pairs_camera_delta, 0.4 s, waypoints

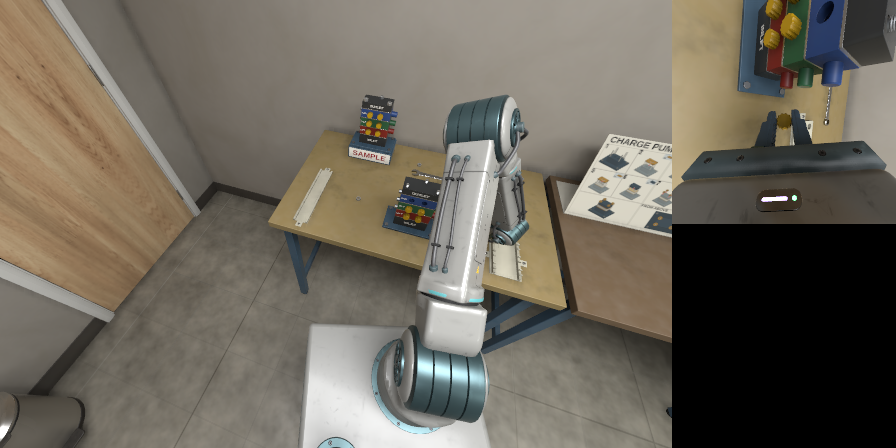R 400 -13 884, -17 -11 98, 7 -99 -10, 21. Base. Camera 808, 0 -59 -80

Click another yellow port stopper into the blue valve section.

position x=-86 y=+10 z=-38 rotation rx=+8.2 ry=+7.0 rz=-28.7 grip=-21 | base forward=+0 left=+0 turn_left=+0.0
